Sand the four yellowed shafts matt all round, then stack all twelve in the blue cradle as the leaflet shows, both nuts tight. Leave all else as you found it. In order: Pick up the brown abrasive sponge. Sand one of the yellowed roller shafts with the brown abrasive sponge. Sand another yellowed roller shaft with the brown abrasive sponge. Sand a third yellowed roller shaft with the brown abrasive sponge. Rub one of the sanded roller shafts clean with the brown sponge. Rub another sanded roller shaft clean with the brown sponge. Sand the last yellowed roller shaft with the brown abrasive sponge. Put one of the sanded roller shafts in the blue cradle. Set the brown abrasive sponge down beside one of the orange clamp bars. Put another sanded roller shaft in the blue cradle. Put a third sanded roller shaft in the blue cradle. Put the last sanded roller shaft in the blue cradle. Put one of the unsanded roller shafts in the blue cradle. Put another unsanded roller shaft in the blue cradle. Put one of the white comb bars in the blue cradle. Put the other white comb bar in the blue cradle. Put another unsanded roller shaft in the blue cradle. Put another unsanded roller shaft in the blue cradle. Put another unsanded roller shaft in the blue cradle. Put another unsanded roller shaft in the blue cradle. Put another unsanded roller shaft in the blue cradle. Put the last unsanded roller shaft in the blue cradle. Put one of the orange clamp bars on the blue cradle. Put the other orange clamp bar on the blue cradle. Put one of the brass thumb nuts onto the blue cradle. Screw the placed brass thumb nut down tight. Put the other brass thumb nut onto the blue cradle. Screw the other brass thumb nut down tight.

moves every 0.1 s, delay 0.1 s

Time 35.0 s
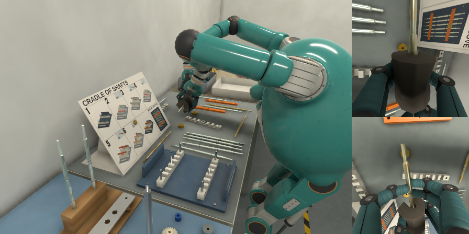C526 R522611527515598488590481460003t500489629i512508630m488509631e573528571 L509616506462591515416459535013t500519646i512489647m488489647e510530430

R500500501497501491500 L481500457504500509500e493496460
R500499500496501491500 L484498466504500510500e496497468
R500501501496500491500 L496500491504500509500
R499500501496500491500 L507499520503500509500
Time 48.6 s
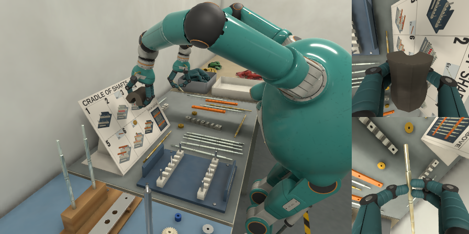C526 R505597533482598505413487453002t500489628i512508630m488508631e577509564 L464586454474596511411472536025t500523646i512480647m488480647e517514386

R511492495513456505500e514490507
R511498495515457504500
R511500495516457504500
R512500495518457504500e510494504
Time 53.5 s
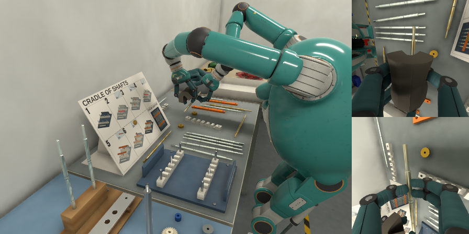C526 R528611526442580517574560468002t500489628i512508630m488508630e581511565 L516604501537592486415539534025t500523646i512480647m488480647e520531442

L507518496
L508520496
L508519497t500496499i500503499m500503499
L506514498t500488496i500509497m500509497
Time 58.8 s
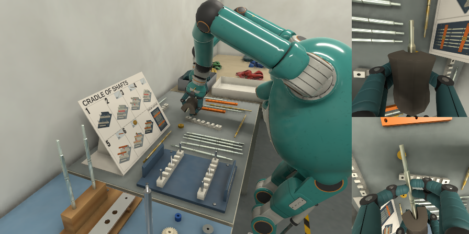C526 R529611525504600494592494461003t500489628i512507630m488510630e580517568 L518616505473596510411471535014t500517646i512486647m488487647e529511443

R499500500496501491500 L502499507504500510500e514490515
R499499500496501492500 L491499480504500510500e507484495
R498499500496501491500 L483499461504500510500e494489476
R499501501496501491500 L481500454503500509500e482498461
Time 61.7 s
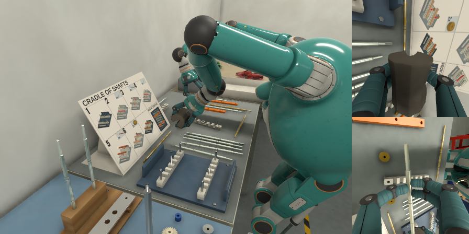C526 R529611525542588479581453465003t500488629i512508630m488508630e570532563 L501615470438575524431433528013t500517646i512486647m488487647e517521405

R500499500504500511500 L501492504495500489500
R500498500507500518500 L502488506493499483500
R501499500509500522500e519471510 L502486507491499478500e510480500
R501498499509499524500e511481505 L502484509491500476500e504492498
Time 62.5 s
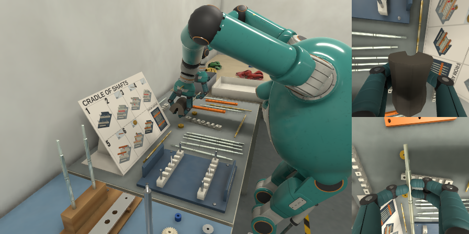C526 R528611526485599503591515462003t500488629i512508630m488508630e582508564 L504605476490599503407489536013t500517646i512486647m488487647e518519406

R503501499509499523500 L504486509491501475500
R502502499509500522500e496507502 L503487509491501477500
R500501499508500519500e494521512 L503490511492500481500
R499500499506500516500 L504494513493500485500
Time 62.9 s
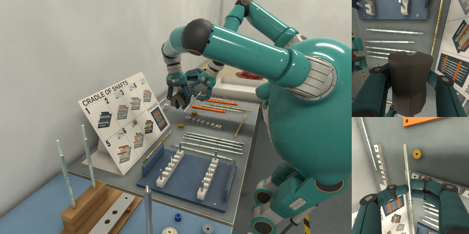C526 R528611525453587516580550467003t500488629i512508630m488508630e581509564 L506598479526596490411528535013t500517646i512486647m488487647e516526419

R499499500503500510500 L509500522496500491500
R499498499501500504500 L513506532
L515509536
R500500500 L515509536
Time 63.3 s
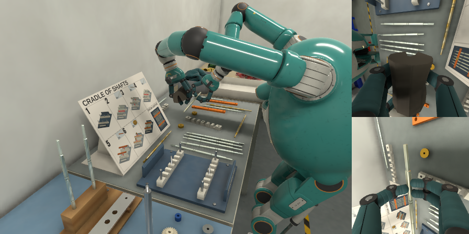C526 R528611525443580519574560470003t500488629i512508630m488508630e580511564 L511599490537592485415540534013t500517646i512486647m488487647e517531433

L511507528
L507504518
L504502509
hold
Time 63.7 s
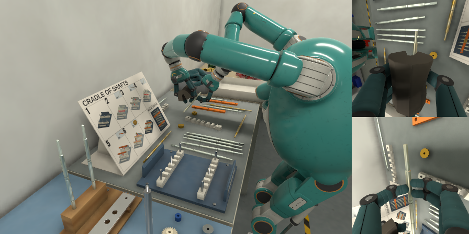C526 R528611525443580519574560470003t500488629i512508630m488508630e580511564 L515601501536592485414539534013t500517646i512486647m488487647e520533441

hold
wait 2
Lt500499500i500501500m500500499
Lt500507500i500492500m500491500
Lt500519500i500480500m500479500
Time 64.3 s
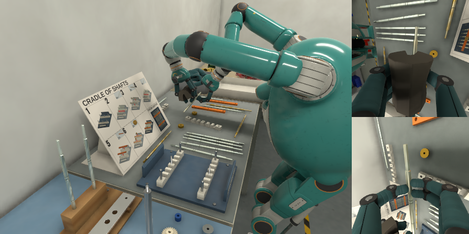C526 R528611525443580519574560470003t500488629i512508630m488508630e580511564 L515602501536592485414539534014t500517646i512486647m488486647e520533441

Lt500522500i500476500m500475500
Lt500519499i500479499m500479499
Lt500512498i500485498m500485498
Lt500506498i500491498m500491498
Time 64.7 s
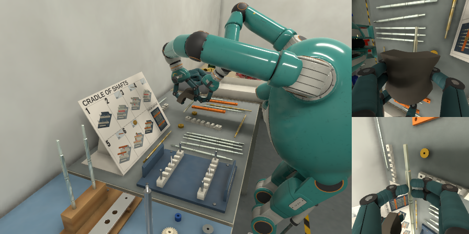C526 R528611525443580519574560470003t500488629i512508630m488508630e580511564 L515602501536592485414539534065t500542646i512460647m488460647e520533441

Lt500503499
Lt500489500i500509500m500509500
Lt500475498i500521499m500521499
Lt500463492i500530496m500530496
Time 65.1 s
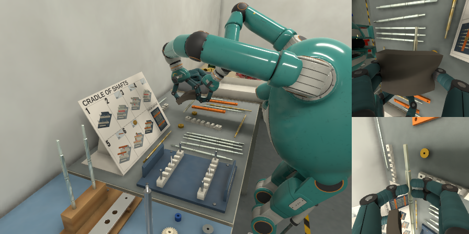C526 R528611525443580519574560470003t500488629i512508630m488508630e580511564 L515602501536592485414539534072t500544645i512456646m488456646e520533441

Lt500467491i500528495m500528495
Lt500478494i500520496m500520496
Lt500492500i500511500m500511500
Lt500502504i500503502m500503502
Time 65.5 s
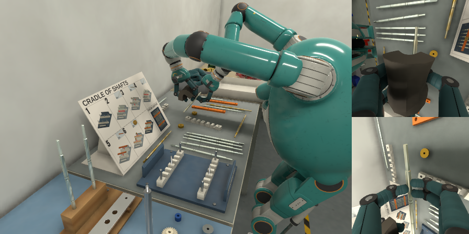C526 R528611525443580519574560470003t500488629i512508630m488508630e580511564 L515602501536592485414539534012t500512638i512483642m488483642e520533441

Lt500505505i500500503m500499503
Lt500504503i500499502
Lt500503502i500499501m500499501
Lm500500501
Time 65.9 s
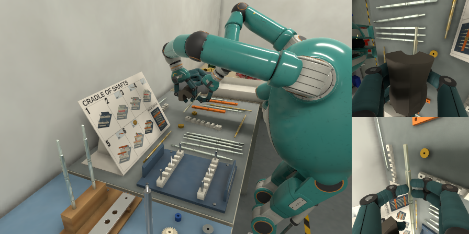C526 R528611525443580519574560470003t500488629i512508630m488508630e580511564 L515602501536592485414539534019t500518644i512482645m488482645e520533441

Lt500501501m500500501
hold
Li500501500m500501500
Lt500499500i500500501m500501500
hold
L500501500
L502506499
R500499500499501500500 L504512498
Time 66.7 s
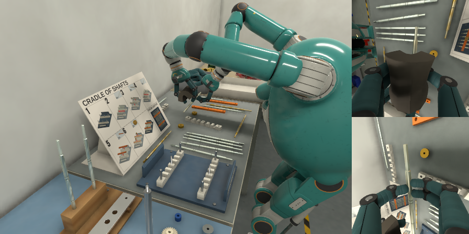C526 R528611525443580519574560470003t500488629i512508630m488508630e580511564 L515603501536592486414539534027t500523646i512478647m488480647e519534441

L506517497
L507519497
L508520497
L507518497t500495499i500505499m500504499
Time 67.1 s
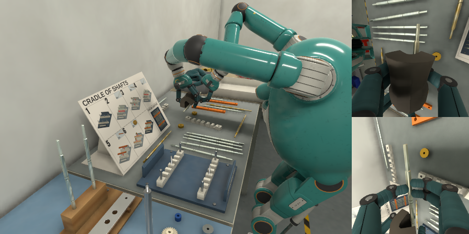C526 R528611525443580519574560469003t500489629i512507630m488509630e580511564 L518611500536592485414539534027t500523646i512478647m488480647e518537439

L506514498t500486495i500511496m500510497
L504509499t500477490i500519493m500518493
L503505499t500475488i500520492m500519492
L502503499t500483493i500514495m500514495
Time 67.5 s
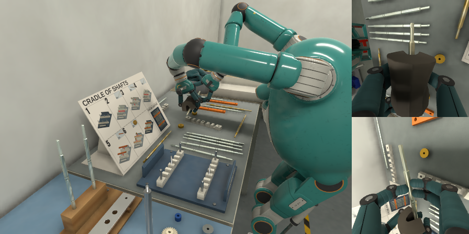C526 R528611525443580519574560469003t500489629i512507630m488510630e580511564 L520615499536592485414539534000t500506639i512492642m488493642e518539439

L501503499t500494499i500506499m500506499
R500500500 Lt500501503i500500502m500500502
L501502500t500503503i500498502m500498502
L501501500t500504503i500498502m500498502
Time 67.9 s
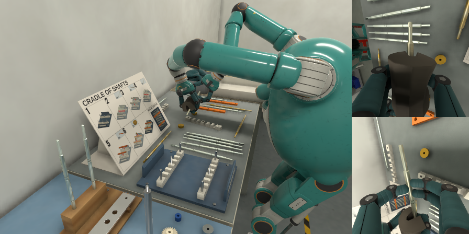C526 R528611525443580519574560469003t500489629i512507630m488510630e580511564 L520616499536592486414539534000t500506641i512493644m488493643e518539439

Lt500503503i500498502m500498502
Lt500503502i500498502m500498502
hold
hold
Lt500499500
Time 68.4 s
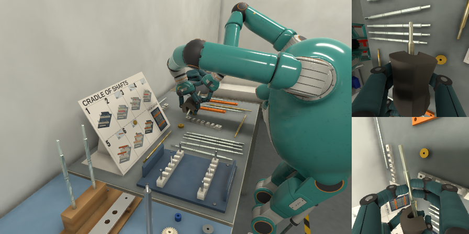C526 R528611525443580519574560469003t500489629i512507630m488510630e580511564 L520616499536592485414539534008t500514645i512488647m488489646e518539439

Lm500501500
Lt500499500i500501500m500501500
Lm500501500
R500500500500501501500 L500500498500500499500m500501500
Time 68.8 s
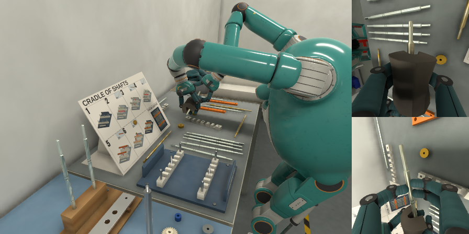C526 R528611525443580519574560469003t500489629i512507630m488510630e580511564 L520616499536592485414539534011t500515646i512487647m488488647e518539439

R500500500501501503500 L497500490499500497500
R500500500502500505500 L493500481498500495500m500500499
R500500500503500506500 L490499474497500494500e495501485
R501501500503500507500 L489499472497500494500e495500484
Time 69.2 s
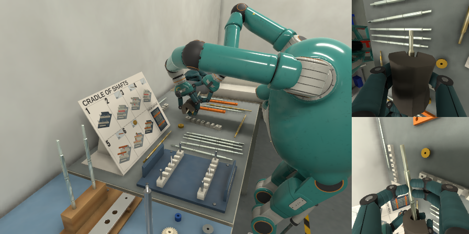C526 R527611525439576521570564470003t500489629i512507630m488509630e578513564 L519616493541590484417544533012t500516646i512487647m488487647e516540434

R501501501502501507500 L490499474498500494500i500501499
R501500501502501506500 L494500482498500494500m500502500
R500499500 L502499504498500496500
L511500527
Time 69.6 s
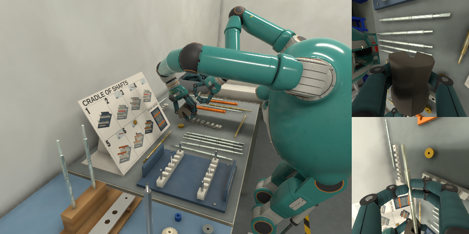C526 R527611526432570524564572472002t500489629i512507630m488509630e576516563 L515616484549585481421553531012t500516646i512486647m488486646e515542432

L518500542
L519500546
L517500543
L513500531501500501500
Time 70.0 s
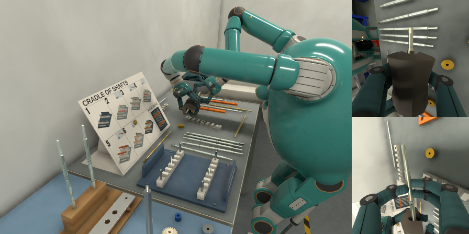C526 R528611526432570524564572472003t500489629i512507630m488509630e576516563 L522616502550584480421554531013t500516646i512486647m488487647e521546449

R499500499498500496500 L501500503502500505500
R499499499497500492500 L489500476504500508500
R499498500496500491500 L482500459504500509500
R500499500496500491500 L480501454504500509500e484477450
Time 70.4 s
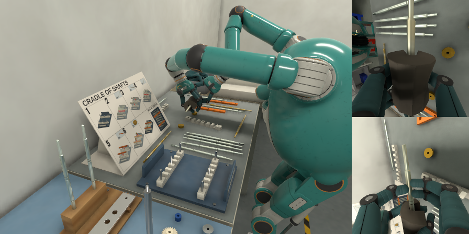C526 R527611525436574522568567471002t500489629i512507630m488509630e578514563 L522616502544588482418548532013t500516646i512486647m488487647e520543445

R500500501496501491500 L482501458504500509500e490477454
R500500501496501491500 L487500470504500509500e495481464
R500499501496500491500 L498500498503500509500e500488489
R500499501496500491500 L508501524503500510500
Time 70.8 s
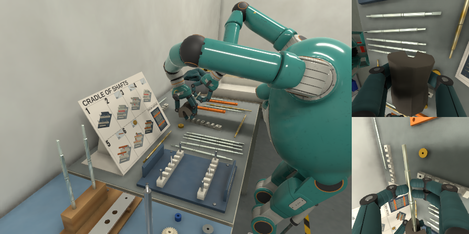C526 R528611525449584518577554467002t500489629i512507630m488509630e581509564 L514616485530595489412532535013t500516646i512486647m488487647e515533425

R499499501495500491500 L515501542504500510500
R499498500495500491500 L517499547504500509500
R499499499496500491500 L516500543504500509500
R499499499496500491500 L512500531504500510500
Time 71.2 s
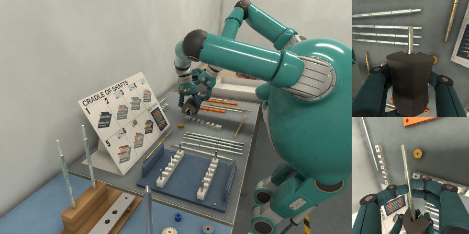C526 R528611525461591512584540464003t500489629i512507630m488509630e583507564 L520616502516598493409518536013t500516646i512486647m488487647e519531439

R499499500496500491500 L500500504504500510500
R499499500496501491500 L489500477504500509500
R499500500496501491500 L482500459504500509500
R499500501496501491500 L480500453504500509500e495479457
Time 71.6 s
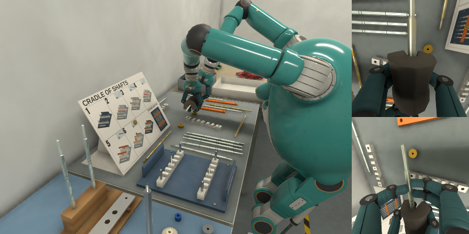C526 R528611525474596507589526463003t500489629i512507630m488509630e583508565 L518616501502600499407502537013t500516646i512486647m488487647e518525432

R499500502496501490500 L482500457504500509500
R500500501496500490500 L487500469503500509500
R500501501496500491500 L498501497503500509500
R500500501496501491500 L508499525503500510500
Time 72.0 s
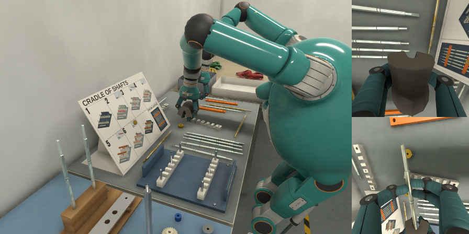C526 R528611525489599501592511462003t500489629i512507630m488509630e581512567 L512617486488599505408487536013t500516646i512486647m488487647e519519421

R500500501496501491500 L515499542503500510500
R500500501496500491500 L517499547504500509500
R499499500496500491500 L516499543504500509500
R499500499496501491500 L511500531504500510500
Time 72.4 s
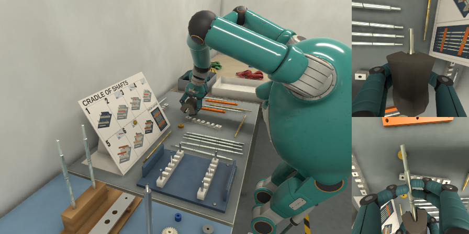C526 R529611525501600496592498462003t500489629i512507630m488509630e580516567 L516616501476597509410474536013t500516646i512486647m488487647e522518434

R499500499496501491500e492509496 L500500504504500510500e508492511
R499500500496501491500 L490499477504500509500e500488487
R499500500497501491500 L483498459504500509500e495486471
R499500500497500491500 L481499454504500509500
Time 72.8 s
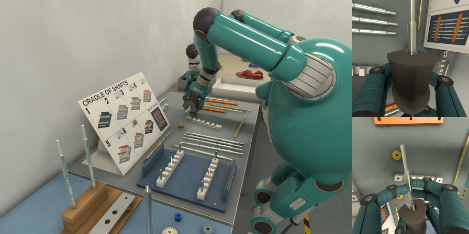C526 R529611525515598490591483462003t500489629i512507630m488509630e577520566 L516616504463592514415460534013t500517646i512486647m488487647e525516439

R499500501496500491500 L482499458504500510500
R500501501496501491500 L486500470504500510500
R500500501496501491500 L498500498503500509500
R500499501496500491500 L509499524503500509500e505507530
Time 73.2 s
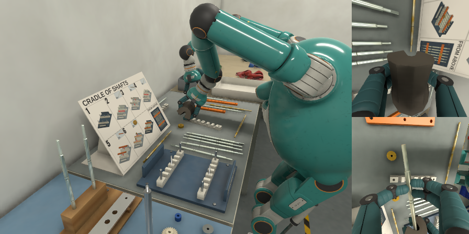C526 R529611525528595486587468463003t500489629i512507630m488509630e573525565 L509615488450584520422446531013t500517646i512486647m488487647e521514425

R500500501496500491500 L515499542504500510500e511508547
R499500500496501491500 L517499547504500510500e515511551
R500501499496501491500 L516499543503500509500e516513546
R499498499496500493500 L512498532503500508500e514508533
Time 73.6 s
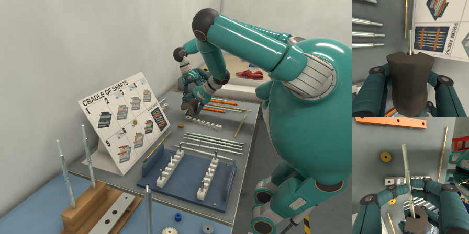C526 R529611525543588480581452465003t500489629i512507630m488509631e569533561 L515615505438574525431433527013t500517646i512486647m488487647e527519446

L503499506
L493500480
R500500500501501501500 L486501464500500499500
R500500500501501502500 L484501458499500498500e487492465
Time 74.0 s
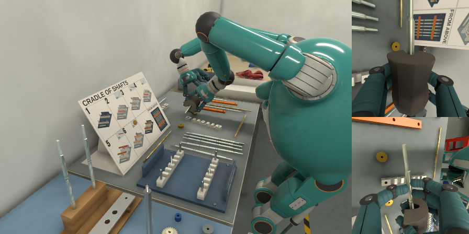C526 R529611525547585478579448467003t500489629i512507630m488509630e568534560 L514614504434570526434429526013t500517646i512486647m488487647e525519443

R500499501500500502500 L482501454499500498500e489490461
R500499501500500502500 L482500454499500498500e489493456
R499499500500500502500 L482500455499500498500e486501446
R500500500500500502500 L483501458499500498500e487507443
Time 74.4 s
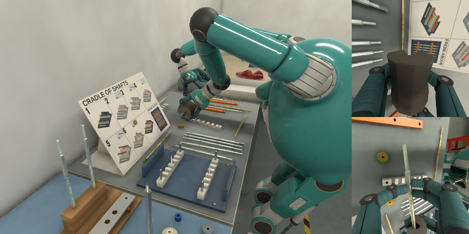C526 R529611525545587479580451466003t500489629i512508630m488509630e569533561 L507614485436573525432431527013t500516646i512486647m488487647e520516423

R500500500501500502500 L486500463e491510447
L489499472500500499500e496507456
R500500500500500501500 L494500485
R500499500
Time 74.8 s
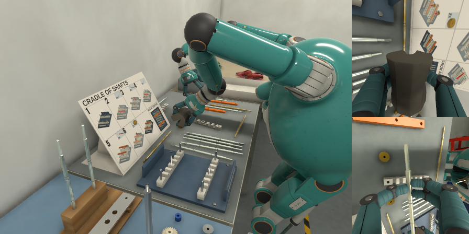C526 R529611525543588480581452465003t500488629i512508630m488508630e569532562 L502615471438574525431433527012t500516646i512486647m488487647e518520407

hold
L500500500
hold
hold
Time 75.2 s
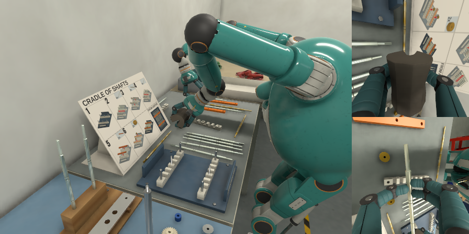C526 R529611525543588480581453466003t500488629i512508630m488508630e569532562 L501615470438574525431433527012t500516646i512486647m488487647e518520405

R499503507501501502500 L495495497499500498500t500498500i500501500m500501500e502498490
R498507516503503505500 L487488493497500495500t500505500i500495500m500494500e504495475
R498514529506505509500e512493515 L476478486496500491500t500516501i500484501m500483501
R497521542509507512500 L468471480494500487500t500521500i500478500m500477500e517480461
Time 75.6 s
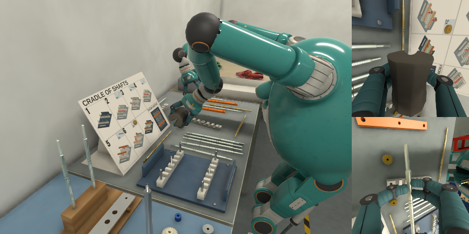C526 R528614529538591482582458462003t500488629i512508630m488508630e572531565 L497612468442578522427438529019t500519646i512483647m488484647e520517396

R495521550510508515500 L462462478494500485500t500518499i500480499m500480499e519480462
R496528551510509515500 L461464476494500483500t500513498i500485498m500485498e515487473
R495524550510509516500 L460462478494500484500t500507498i500491498m500491498
R497524546508508515500 L465468479494500485500
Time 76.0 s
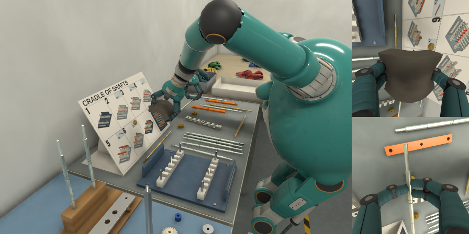C526 R525624551515599492583483446003t500488629i512508630m488508630e580529574 L481596457460591515416458533066t500543646i512459646m488459646e527510385

R497517534506505511500 L476475485496501489500t500493499i500505500m500505500
R498510521504503507500 L486484490497501493500t500478498i500518499m500518499
R499503509502502504500 L493494495t500466493i500528496m500528496
Lt500465491i500528495m500528495
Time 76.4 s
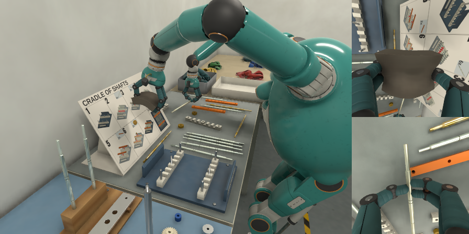C526 R524631563501600499580499440003t500488629i512508630m488508630e584531578 L472587451474596511411472535064t500540645i512459646m488460646e527510385

Lt500476493i500522496m500521496
R500500500 Lt500489498i500512499m500512499
Lt500500503i500504501m500504501
Lt500506505i500499503m500499503 B500497503
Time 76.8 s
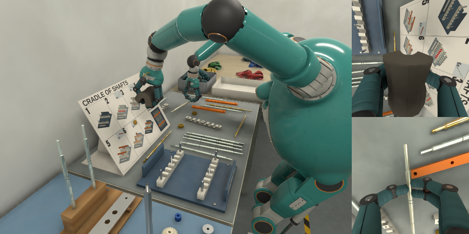C526 R524631564500600500579500439003t500488629i512508630m488508630e584530579 L472587451474596510411472535008t500510638i512485642m488485642e526511385

L500499500t500506504 B499491509
Li500499502m500499502 B499484515
Lt500502501i500500501m500500501 B499478520
Lm500500501 B499474525
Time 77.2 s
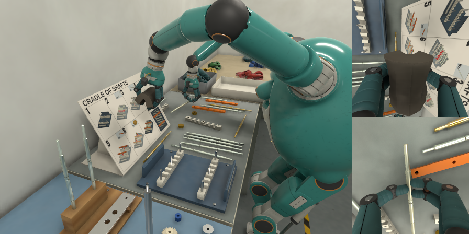C526 R522631564500600500581500442003t500488629i512508630m488508630e582530582 L474586450474596509410472533020t500519644i512482646m488482646e532510386

Li500501500 B498470529
Lt500500501i500501500m500501500 B498467531
Lm500501500 B498466533
Li500501500 B499465533
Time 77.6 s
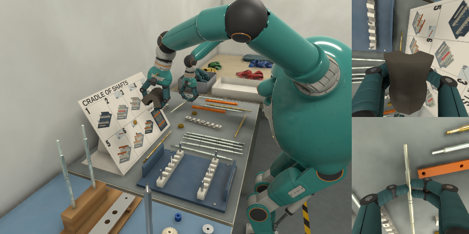C526 R519631567500600500586500449003t500488629i512508630m488508630e576530590 L481586449473596507407472524024t500522645i512481646m488481647e545510390

L500501500500500499500i500501500 B499466532
B498469530
Li500501500 B498473527
B499477522
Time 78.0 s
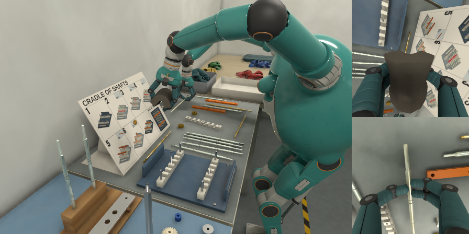C526 R515632569500600500591500458003t500488629i512508630m488508630e570531597 L488587448473596504405473516025t500523646i512480647m488481647e557511396

Lm500501500 B499482517
B499488511
B500495505
hold
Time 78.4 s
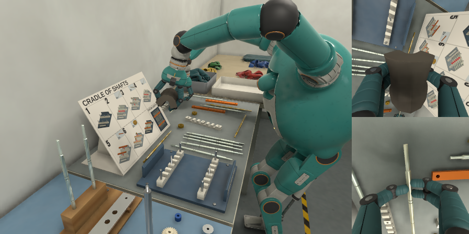C526 R513632571500600500592500462003t500488629i512508630m488508630e567531600 L492587448473596503404473511026t500523646i512480647m488481647e561511398

hold
hold
L500499501
hold
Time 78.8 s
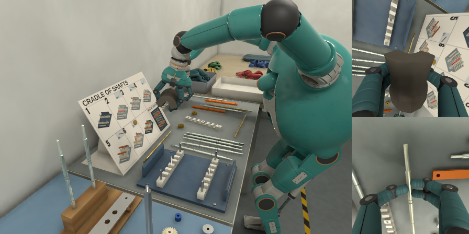C526 R513631570500600500592500462003t500488629i512508630m488508630e567530600 L491587447473596503404473511026t500523646i512480647m488481647e561511398

hold
Rm500484488
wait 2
R500504501
R500510502
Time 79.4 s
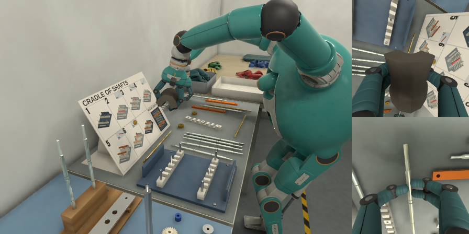C526 R513632570500600500592500462003t500489629i512508630m488508630e567531600 L491586448473596503404473511026t500523646i512480647m488481647e561511398

R499517502
R499520502
R500517502
R500512501
